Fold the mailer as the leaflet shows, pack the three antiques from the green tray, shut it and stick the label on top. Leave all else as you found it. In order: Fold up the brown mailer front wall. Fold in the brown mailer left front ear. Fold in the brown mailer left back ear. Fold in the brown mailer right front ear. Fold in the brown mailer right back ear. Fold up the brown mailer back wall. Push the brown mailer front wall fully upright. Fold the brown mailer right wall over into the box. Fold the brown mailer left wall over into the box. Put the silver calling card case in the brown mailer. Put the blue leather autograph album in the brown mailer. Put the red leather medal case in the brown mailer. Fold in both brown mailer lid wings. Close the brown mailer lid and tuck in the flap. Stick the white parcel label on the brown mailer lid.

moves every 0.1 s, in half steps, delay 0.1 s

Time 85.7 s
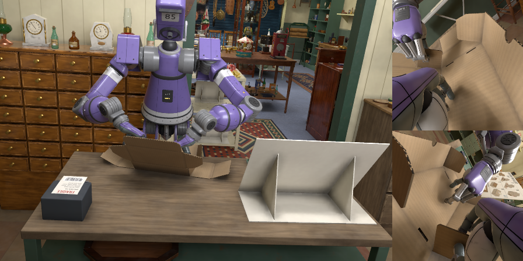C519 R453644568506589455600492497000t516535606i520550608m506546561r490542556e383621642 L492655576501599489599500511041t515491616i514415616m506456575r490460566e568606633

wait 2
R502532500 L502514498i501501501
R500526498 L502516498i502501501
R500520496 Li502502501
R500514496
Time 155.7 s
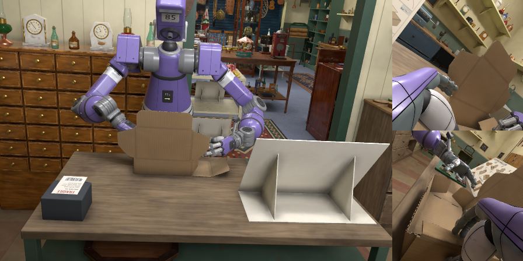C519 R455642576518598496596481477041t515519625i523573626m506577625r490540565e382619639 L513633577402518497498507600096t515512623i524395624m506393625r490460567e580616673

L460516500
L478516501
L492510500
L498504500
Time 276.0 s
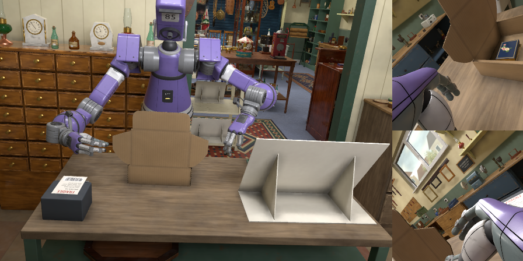C519 R428622539598517503506483402035t515522625i524572625m506572625r490540566e389620634 L551626561499600499550502587078t515500624i523406625m506407625r490460566e588591650

L603502491500460500500
L602504493500460500500
L598514493500462500500
L588530493500466498500
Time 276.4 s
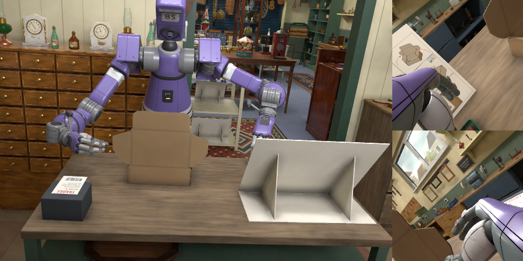C519 R428622539598517503506483402035t515522625i524572625m506572625r490540566e389620634 L572628559499600498523502597078t515500624i523406625m506407625r490460566e592588656

L556556495500478498500
L526572497
L506550500e498510502
L500518500
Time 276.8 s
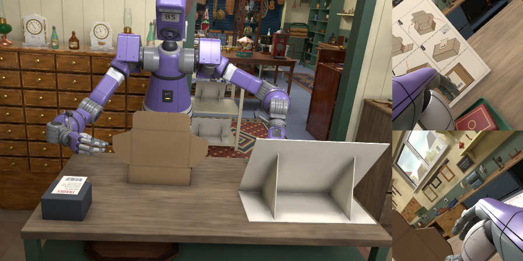C519 R428622539598517503506483402035t515522625i524572625m506572625r490540566e389620634 L580640559499600499513501599078t515500624i523406625m506407625r490460566e591591657

hold
L498500500500500500500
hold
hold
L500528506
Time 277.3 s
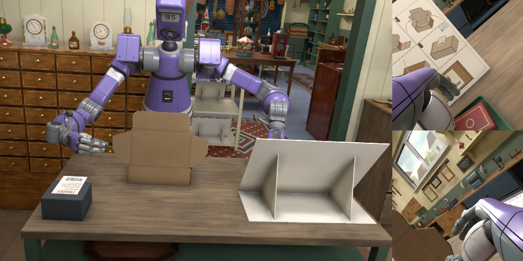C519 R428622539598517503506483402035t515522625i524572625m506572625r490540566e389620634 L580640559500600498513502599078t515500624i523406625m506407625r490460566e591591657

L499554512
L501554512
L501538510
L501518514
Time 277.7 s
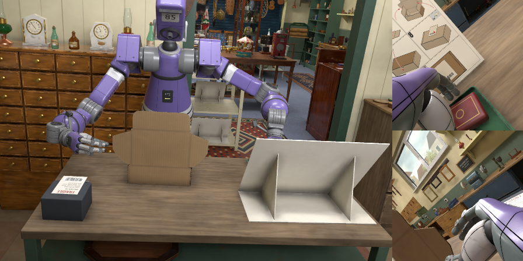C519 R428622539598517503506483402035t515522625i524572625m506572625r490540566e389620634 L580649561500600498513502599078t515500624i523406625m506407625r490460566e591594659

L501506518
L503502520
L503500520
L501500510
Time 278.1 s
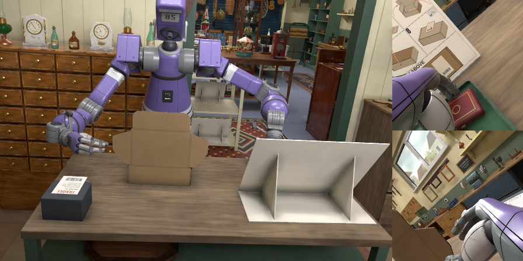C519 R428622539598517503506483402035t515522625i524572625m506572625r490540566e389620634 L581650565500600498513502599079t515500624i523406625m506406625r490460566e593592663

L500500498
L500500494
hold
hold
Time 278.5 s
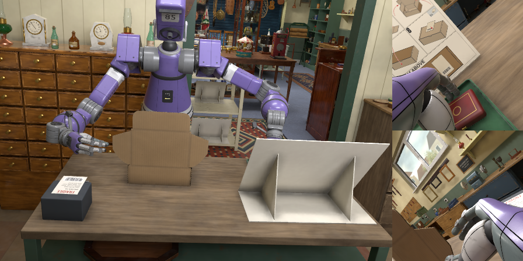C519 R428622539598517503506483402035t515522625i524572625m506572625r490540566e389620634 L581650565500600498513502599078t515500624i523406625m506406625r490460566e592592662

hold
L500506498t500493500i500506500m500505500
L498512496500498500500
L498510498i500506500m500505500
Lt500494500i500506500m500505500
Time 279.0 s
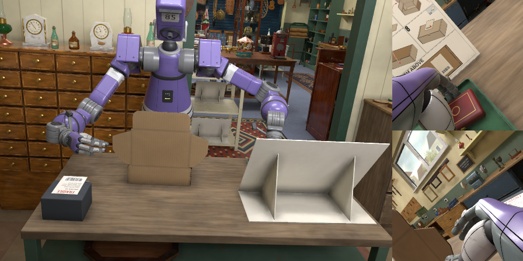C519 R428622539598517503506483402035t515522625i524572625m506572625r490540566e389620634 L580652564500600498512502599067t515494624i523412625m506411625r490460566e592593662

Lt500495500i500506500m500505500
Lt500495500i500506500m500505500
Lt500495500i500505500m500505500
Lt500496500i500505500m500505500
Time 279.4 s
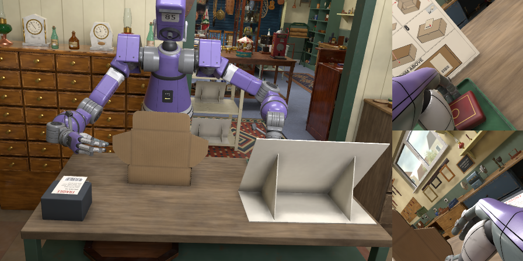C519 R428622539598517503506483402035t515522625i524572625m506572625r490540566e389620634 L581652564500600498512502599055t515488624i523418625m506417625r490460566e592593662

Lt500496500i500505500m500505500
Lt500500501i501500500m500501500
Lt500493500i500502500m500502499r500500499
Lt501486499i500505500m500505499r500500497
Lt501481497i499508499m500508498
Lt501483497r500500497
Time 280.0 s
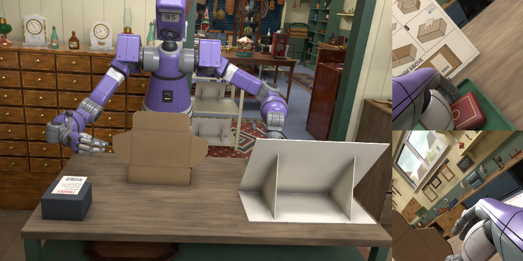C519 R428622539598517503506483402035t515522625i524572625m506572625r490540566e389620634 L581652564500600498512502599051t515486625i524420625m506419625r490460564e592593662

L500498498t501482497i499510499m500510498r500500497
L500486500
L500472500r500500497
L500464500r500500497
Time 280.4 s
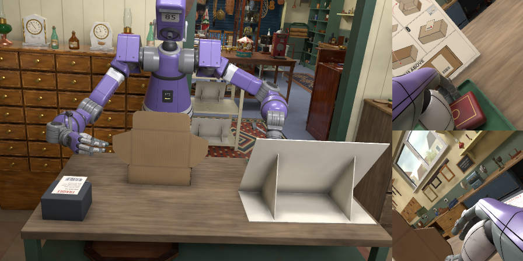C519 R428622539598517503506483402035t515522625i524572625m506572625r490540566e389620634 L581649564500600498512502599050t515485624i524420625m506420625r490460561e592592662

L500466500
L500478500r500499497
hold
hold
